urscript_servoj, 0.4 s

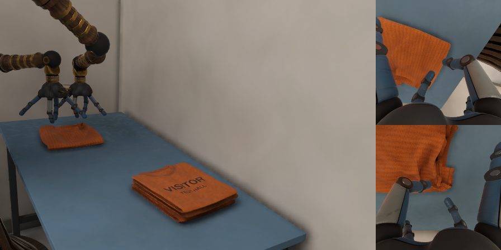R joints 13 54 -96 68 57 -73 44, 657 40 893, 0 0 -100, 95 31 0, 54, tips 0 -37 179, 145 0 159, 0 37 179, -145 0 159. L joints 35 30 -107 111 29 -100 116, 368 -74 949, -1 0 -100, -81 -58 1, 34, tips 0 27 179, 146 0 157, 0 -26 179, -146 0 157. Torso joints 613. Base. Camera -816 -1441 1489, 84 45 -30, 49 -87 7
servoj([0.2352, 0.9349, -1.6670, 1.1850, 0.9930, -1.2714, 0.7606]) # right
rq_move(184) # right
set_thumb([0.000, -0.037, 0.179]) # right
set_index([0.145, 0.000, 0.159]) # right
set_middle([0.000, 0.037, 0.179]) # right
set_ring([-0.145, 0.000, 0.159]) # right
servoj([0.6048, 0.5230, -1.8707, 1.9398, 0.5090, -1.7470, 2.0250]) # left
rq_move(211) # left
set_thumb([0.000, 0.027, 0.179]) # left
set_index([0.146, 0.000, 0.157]) # left
set_middle([0.000, -0.026, 0.179]) # left
set_ring([-0.146, 0.000, 0.157]) # left
set_torso([0.613])
set_base([0.000, 0.000, 0.0000])

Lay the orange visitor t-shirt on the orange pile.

servoj([0.1987, 0.9176, -1.6366, 1.1426, 0.9795, -1.2635, 0.9325]) # right
set_index([0.146, 0.000, 0.158]) # right
set_ring([-0.146, 0.000, 0.158]) # right
servoj([0.5833, 0.4808, -1.8476, 1.9305, 0.4667, -1.7651, 2.0993]) # left
set_base([0.000, 0.000, 0.0005])
